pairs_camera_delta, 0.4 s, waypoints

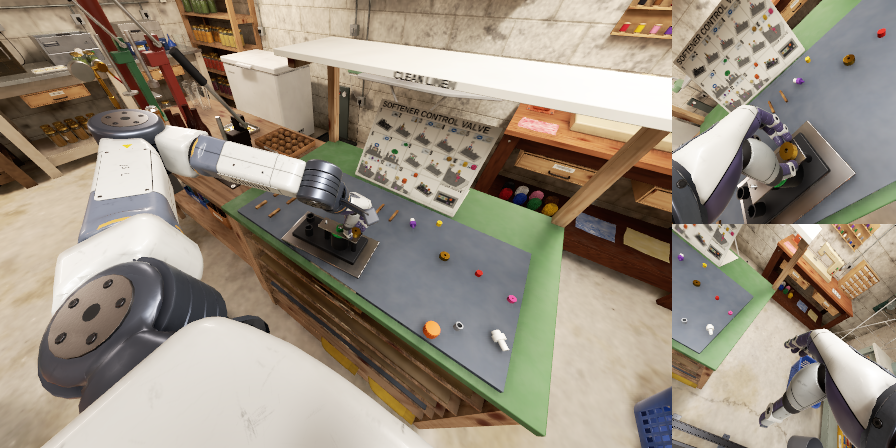R 421 212 86, 0 68 73, 60 -58 54, 96, tips 15 -12 123, 21 106 124, 4 106 125, -13 107 122, -28 104 102. L 51 17 584, 0 69 72, -66 54 -52, 28, tips 15 -25 124, 23 -68 125, 6 -68 125, -10 -40 66, -21 -39 60. Base. Head 37 47. Camera 1402, 0 -68 -73

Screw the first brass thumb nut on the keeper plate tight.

R: position x=+1 y=+0 z=+0 rotation rx=+0.0 ry=+0.0 rz=+0.0 | L: position x=+0 y=-1 z=+0 rotation rx=+0.4 ry=-29.4 rz=-31.4 grip=-1 thumb thumb_x=+0 thumb_y=+0 thumb_z=+0 index index_x=+1 index_y=+0 index_z=+1 middle middle_x=+0 middle_y=+0 middle_z=+0 ring ring_x=+0 ring_y=+0 ring_z=+0 little little_x=+0 little_y=+0 little_z=+0 | base forward=+0 left=+0 turn_left=+0.0 | head pan=-0.1 tilt=+0.0
